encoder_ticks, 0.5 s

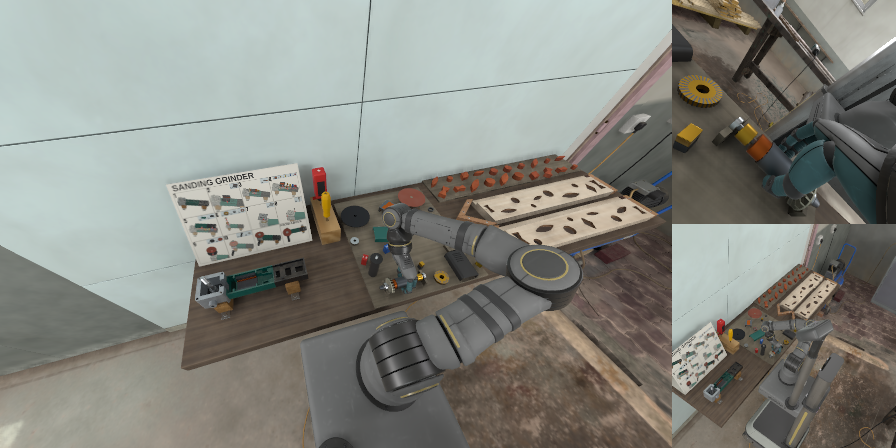R joints 90 65 79 123 -57 102 -154, 261 -146 39, 0 0 -100, -100 0 0, 32, tips 13 17 104, 18 61 106, 3 61 105. Torso joints 588. Base. Camera 14 137 677, 63 -17 -76, -27 -96 0
3073,2793,2950,3449,1394,3204,298,32,13,17,104,18,61,106,3,61,105,588,0,0,2048

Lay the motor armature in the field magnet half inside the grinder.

3073,2793,2951,3449,1394,3204,298,11,15,42,97,17,42,100,4,51,102,588,0,0,2048
